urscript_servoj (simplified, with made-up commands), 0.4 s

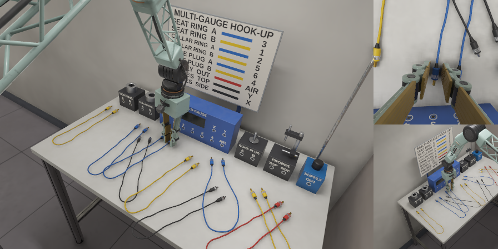R joints -4 59 91 0 30 15, 881 54 26, 0 0 -100, 19 98 0, 26. Torso joints 239. Base. Camera 193 -384 754, 70 37 -62, 52 -85 8
servoj([-0.0623, 1.0225, 1.5916, 0.0030, 0.5287, 0.2543])
rq_move(217)
set_torso([0.239])
set_base([0.000, 0.000, 0.0000])

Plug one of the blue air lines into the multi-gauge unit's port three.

rq_move(255)
